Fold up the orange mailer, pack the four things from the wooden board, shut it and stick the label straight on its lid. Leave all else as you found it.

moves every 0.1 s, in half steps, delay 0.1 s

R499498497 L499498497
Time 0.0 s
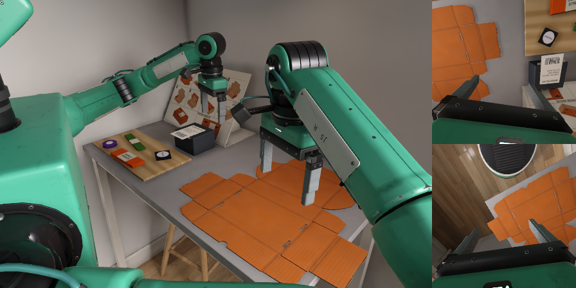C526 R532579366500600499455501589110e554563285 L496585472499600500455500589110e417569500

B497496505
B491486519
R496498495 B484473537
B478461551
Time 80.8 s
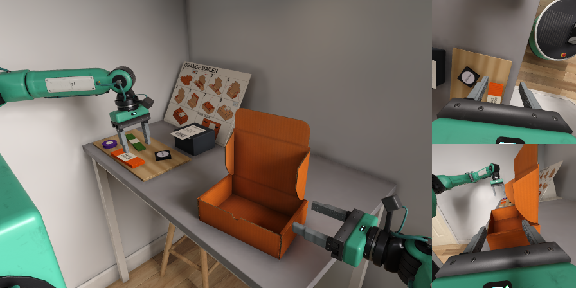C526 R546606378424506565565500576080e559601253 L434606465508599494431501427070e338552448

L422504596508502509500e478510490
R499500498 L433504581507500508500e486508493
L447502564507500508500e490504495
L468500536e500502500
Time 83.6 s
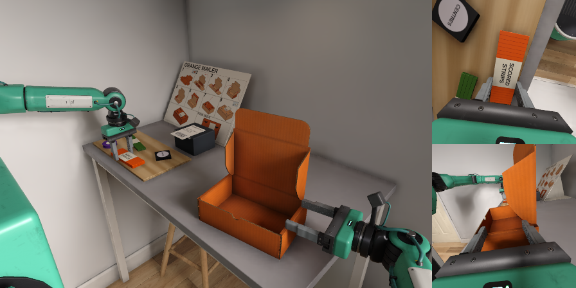C526 R544611386420504559559500580080e558605266 L413629491500600500432500427050e333558445

L517422480
L534426460500498500500e512478505
L557448438500496500500
L573472416500496500500
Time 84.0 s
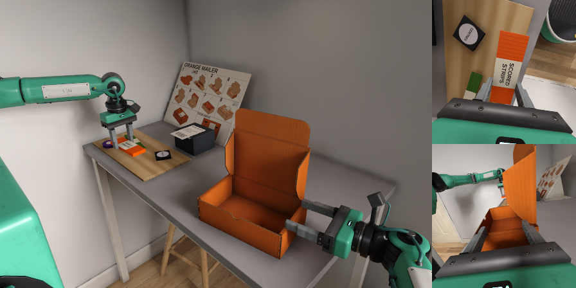C526 R544611386420503559559500580080e558605266 L417614485500600500432500426050e333555445

L582484405
L582486405500496500500e556478523
L584486407e565474523
L584486407499496498500e569474522
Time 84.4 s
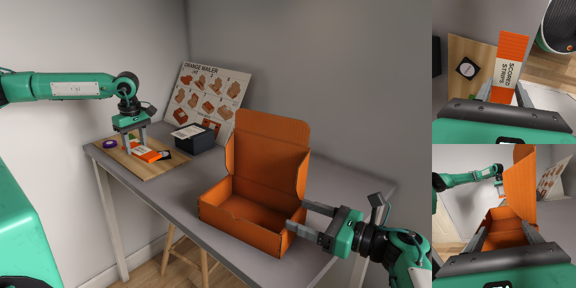C526 R544611386420503559559500580080e558605266 L433611467500600500434500425050e342551449

L584488404499496498500
L582488405500496500500
L582486405
L584486407499496498500
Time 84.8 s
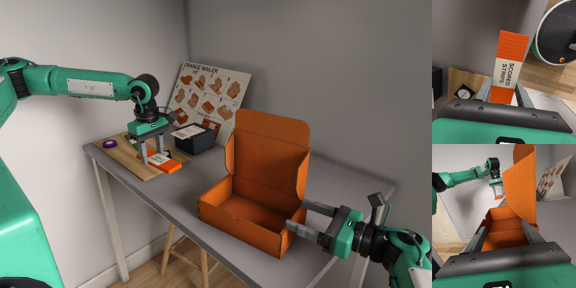C526 R544611386420503559559500580080e558605266 L451609447500600500436500423050e359546454

L582488408499496498500e603474506
L585490409499496498500e611472500
L589490413e620476492
L594494419500498500500e620484486
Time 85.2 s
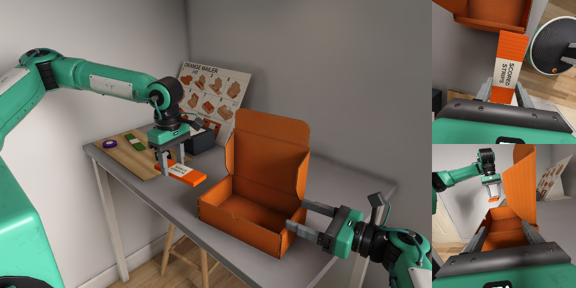C526 R544611386420503559559500580080e558605266 L471606424500600500439500421050e381541455

L597496422500498500500e622490479
L599498425e620492471
L602500428500498497500e616494463
L600502435
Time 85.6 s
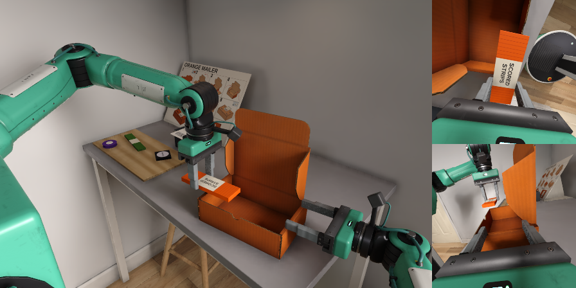C526 R544611386420503559559500580080e558605266 L493605408499600500440499420050e408537451

L593512457499498498500
L579526485
L561538519
L545548546
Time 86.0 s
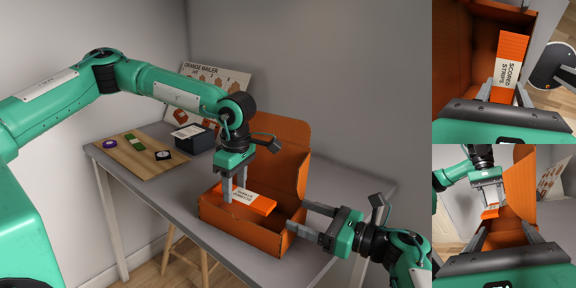C526 R544611386420503559559500580080e558605266 L512610400499600499441499419050e429539442

L534554555
L528556547502500499500
L516558528
L505556512
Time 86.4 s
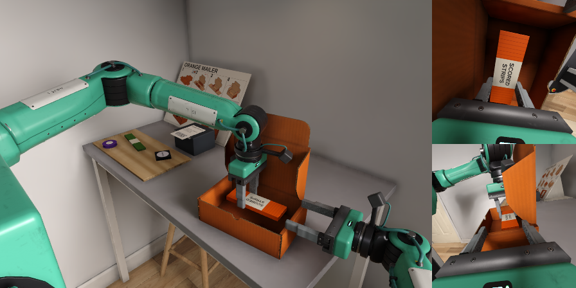C526 R544611386420503559559500580080e558605266 L520621410500600499441499419050e434547441

L498544504
L498530501500500500512
L498514501
L498506501
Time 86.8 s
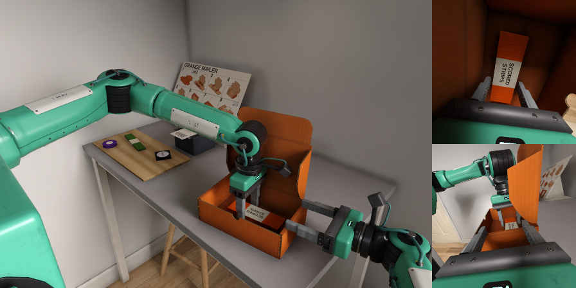C526 R544611386420503559559500580080e558605266 L520630410500600500441500419062e435553441

hold
hold
hold
L498478504e497486500
L498456504e494472500
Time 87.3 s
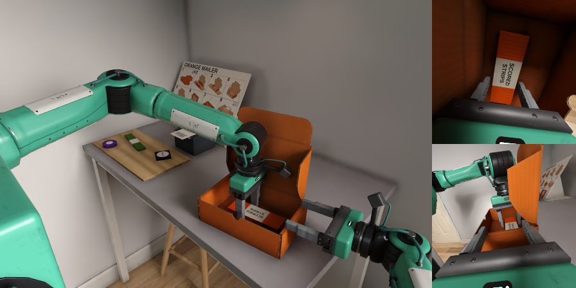C526 R544611386420503559559500580080e558605266 L520630410500600500441500419062e435553441

L493438495
L484432482
L470430459
L456436446
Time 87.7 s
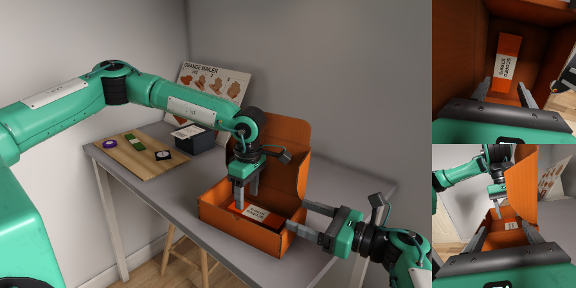C526 R544611386420503559559500580080e558605266 L518619409500600500441500419062e433546442

L435446461
L420458490498502501500
L407476527498504501500
L399490558498506501500e398494541
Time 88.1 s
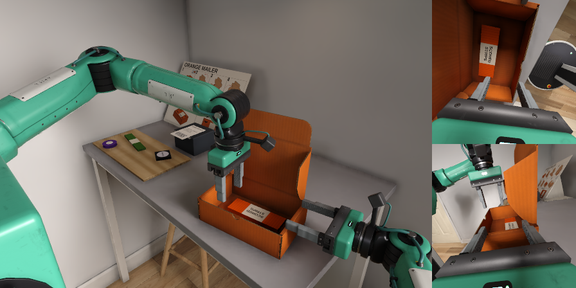C526 R544611386420503559559500580080e558605266 L505607401500600500441500420062e424538445

L397494570498506501500
L398496572500506500500
L403498578501506502500
L410500585500506503500
